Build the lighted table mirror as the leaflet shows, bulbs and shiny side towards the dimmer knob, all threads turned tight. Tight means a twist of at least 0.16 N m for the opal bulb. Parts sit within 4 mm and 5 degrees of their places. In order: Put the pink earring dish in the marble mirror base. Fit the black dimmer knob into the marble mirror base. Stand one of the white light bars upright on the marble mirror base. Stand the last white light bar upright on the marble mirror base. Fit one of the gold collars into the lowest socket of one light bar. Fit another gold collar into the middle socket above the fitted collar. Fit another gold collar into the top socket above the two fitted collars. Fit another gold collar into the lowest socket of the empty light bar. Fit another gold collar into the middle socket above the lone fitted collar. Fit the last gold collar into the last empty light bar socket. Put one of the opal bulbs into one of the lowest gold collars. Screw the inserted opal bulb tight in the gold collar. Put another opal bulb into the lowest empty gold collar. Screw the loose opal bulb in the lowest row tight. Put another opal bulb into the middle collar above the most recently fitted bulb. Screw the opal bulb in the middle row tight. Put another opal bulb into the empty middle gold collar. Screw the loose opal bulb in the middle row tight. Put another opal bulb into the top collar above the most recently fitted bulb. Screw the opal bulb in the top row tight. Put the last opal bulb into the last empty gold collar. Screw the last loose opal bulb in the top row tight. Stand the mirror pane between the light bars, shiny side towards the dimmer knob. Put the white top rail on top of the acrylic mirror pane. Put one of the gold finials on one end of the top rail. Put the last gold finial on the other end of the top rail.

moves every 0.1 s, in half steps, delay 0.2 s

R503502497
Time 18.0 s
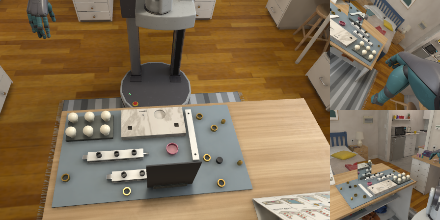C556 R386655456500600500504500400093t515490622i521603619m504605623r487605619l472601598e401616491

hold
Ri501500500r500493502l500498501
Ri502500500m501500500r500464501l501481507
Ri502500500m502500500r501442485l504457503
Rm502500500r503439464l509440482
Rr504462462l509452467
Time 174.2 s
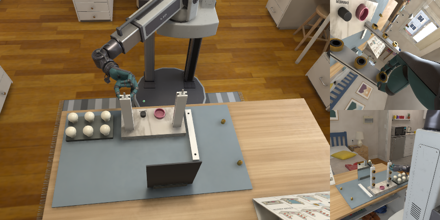C556 R469682388508502400600500508027t514523623i524565623m506565623r492531576l482531568e454677450

Rt500501500i500499500m500499500
Rt500499500i500501500m500501500
hold
Rt500499500i500501500
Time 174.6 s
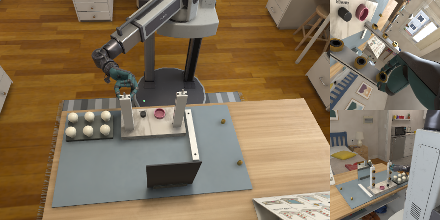C556 R469682388508502400600500508027t514523623i524565623m506565623r492531576l482531568e454677450

Rt500499500i500501500m500501500
Rt500498500i500502500m500502500
Rt500495500i500506500m500506500r500500501
Rt501494500i500510500m500510500l500500502
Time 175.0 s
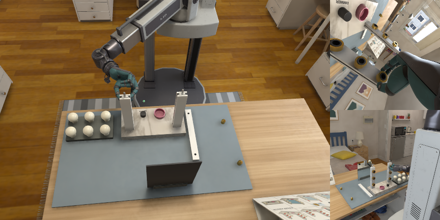C556 R469682388508502400600500508030t514521623i524567623m506567623r492531576l482531568e454677450

Rt501496499i500509499m500509500l500501502
Rt501499499r500501501l500501502
Rt500501500
Rt500501500
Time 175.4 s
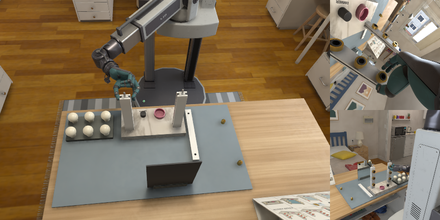C556 R469682388508502400600500508045t515517622i524577623m506577623r492531577l482532570e454677450

Rt500501500
hold
hold
hold
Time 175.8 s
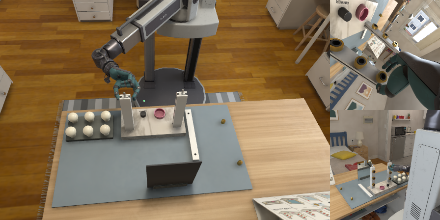C556 R469682388508502400600500508045t515518622i524577623m506577623r492532578l482532570e454677450

hold
hold
hold
hold
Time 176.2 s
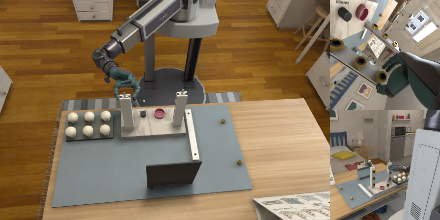C556 R469682388508502400600500508045t515518622i524577623m506577623r492532578l482532570e454677450

R498502520t500498500i500502500m500503500
R494504541503500500500t500494500i500506500m500506500
R479516549516500498500t500491500i500509500m500509500
R461528541534504496500t500489500i500511500m500510500
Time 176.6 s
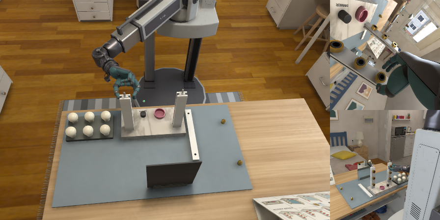C556 R469682392508503400600500508049t515516622i524580623m506580623r492532578l482532570e454676454

R437540517554510490500m500508500
R419548492567518484500
R414544468572526477500
R418534455569534474500
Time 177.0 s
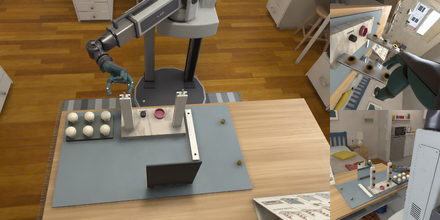C556 R456691397502538408600491499070t515505622i524591623m506590623r492532578l482532570e444672455

R421530450563542474500
R425526448559546473500
R427524450555548475500
R424524450552550477500
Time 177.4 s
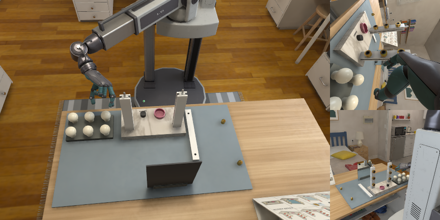C556 R438699388492577437591480464071t515505622i524591623m506591623r492532578l482532570e433666441

R424522450546554480500
R427522450543556483500
R429520452541556483500
R431518454538556486500
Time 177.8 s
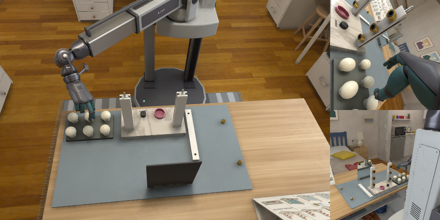C556 R421704379488596473566487426071t515505622i524591623m506591623r492532578l482532570e423662425

R435518458531552491500
R445520465524544495500
R465528475516530498500
R485536486507514498500
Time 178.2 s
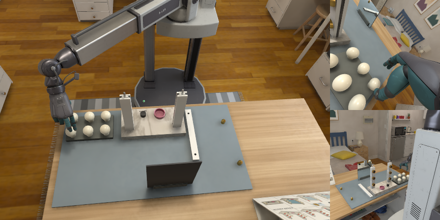C556 R407708372492600500533503406071t515505622i524591623m506591623r492532578l482532570e415661411

R497536494
R500528497
R501516499
hold
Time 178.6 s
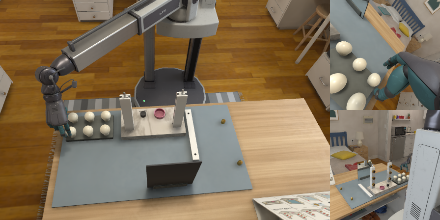C556 R405714370493600504527506404071t515505622i524591623m506591623r492532578l482532570e414666408

hold
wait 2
R501528499501502501500t500504500i500497501m500497500
R501550499t500506500i500495501m500495500
R503556497t500505500
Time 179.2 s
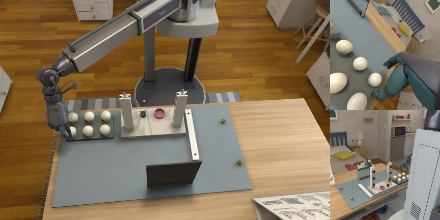C556 R405715370493600504527506404071t515505622i524591623m506591623r492532578l482532570e414668408

R501550499i500498500m500495500
R501530499m500495500
Rt500501500m500495500
Rt500502500i500504500m500495500
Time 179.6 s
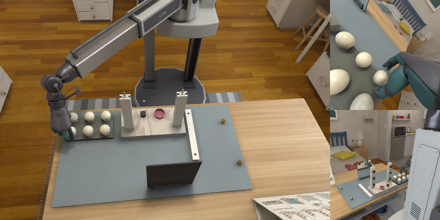C556 R405726371493600505526506404060t515510622i524586623m506585623r492532578l482532570e414676408

Rt500503500m500495500
Rt500503500m500495500
Rt500503500i500502500m500495500
Rt500503500m500495500
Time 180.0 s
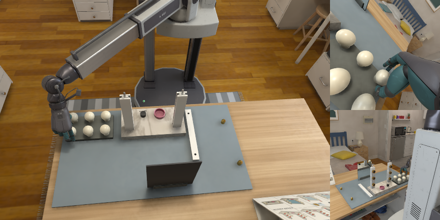C556 R405726370493600504526506404056t515513622i524589623m506578623r492532578l482532570e415676408

Rm500495500
Rt500502500m500495500
Rm500495500
Rt500498500m500499500
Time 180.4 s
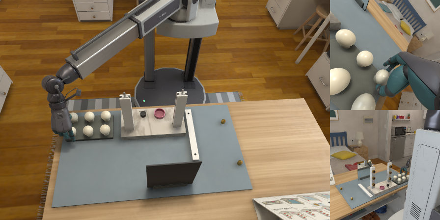C556 R405726370493600504526506404051t515516622i524591623m506572623r492532578l482532570e415676408

Rt500507498i500496500m500496498r500499498l501500499
Rt501517496i499491501m500492497r500499496l501499496
Rt501522495i499489501m500489496l502499496
Rt501518496m500488496r500499496l502499496
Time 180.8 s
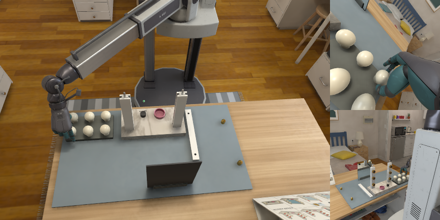C556 R405726370493600504526506404048t515517622i524588623m506570623r492531577l482532569e415676408

Rt500518496i500494500m500485495r500499496l502500496
R500504497i500496500r500499496l501499496
Rt500519495i500496500m499484495r500499496l501499496
Ri500498500r500499496l500499496
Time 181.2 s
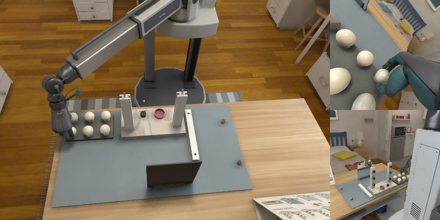C556 R405726371492600505526506404040t516520621i523578624m506571623r492530573l484531564e414676408

Rr500499496
Rr500499496
R501500499m500483494r500499496l500501499
R503480497
